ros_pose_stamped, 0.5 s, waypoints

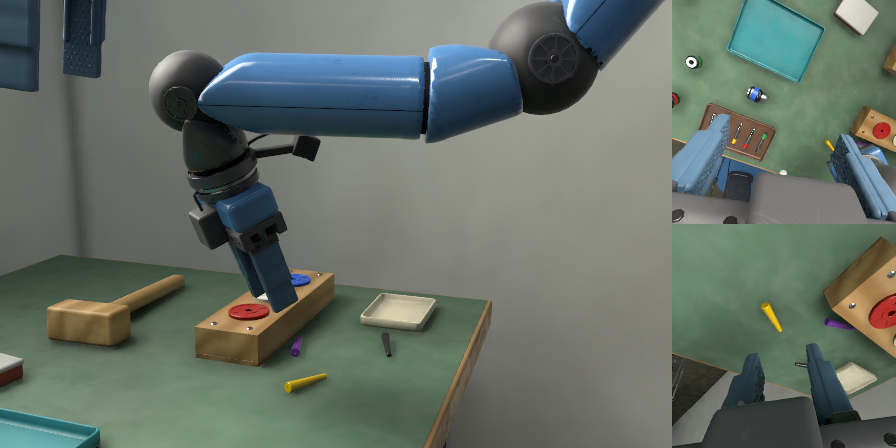R 556 -216 965, -25 -28 -93, 66 -75 4, 40. L 663 -10 1196, 15 -6 -99, 9 -99 7, 94. Camera 360 482 1196, 17 -96 -22, -98 -18 0
right_pose: {position: {x: 0.5564, y: -0.2156, z: 0.9655}, orientation: {x: 0.920, y: 0.343, z: -0.170, w: 0.086}}
right_gripper: {position: 0.0402}
left_pose: {position: {x: 0.6627, y: -0.0098, z: 1.1959}, orientation: {x: 0.996, y: 0.049, z: 0.072, w: 0.032}}
left_gripper: {position: 0.0940}

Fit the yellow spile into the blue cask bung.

right_pose: {position: {x: 0.5347, y: -0.2160, z: 0.9165}, orientation: {x: 0.866, y: 0.438, z: -0.216, w: 0.110}}
left_pose: {position: {x: 0.6623, y: -0.0106, z: 1.1960}, orientation: {x: 0.996, y: 0.049, z: 0.072, w: 0.032}}
